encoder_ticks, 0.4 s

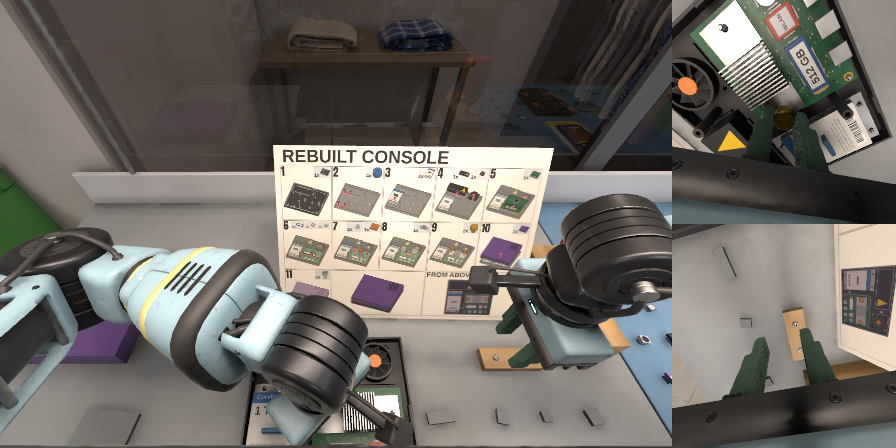R joints 116 62 -102 141 -94 84 -12, 319 -238 112, 0 0 -100, 100 2 0, 34. L joints 88 14 -89 130 71 -100 158, 253 17 56, 0 0 -100, -70 71 0, 21. Torso joints 456. Base. Head 0 48. Camera 162 0 521, 68 0 -74, 0 -100 0
3367,2751,892,3648,981,3001,1908,34,3054,2211,1031,3530,2852,911,3851,21,456,0,0,2048,2048,2588

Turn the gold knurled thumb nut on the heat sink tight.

3367,2752,892,3648,981,3001,1907,34,3068,2207,1020,3528,2859,923,3727,9,456,0,0,2048,2049,2588
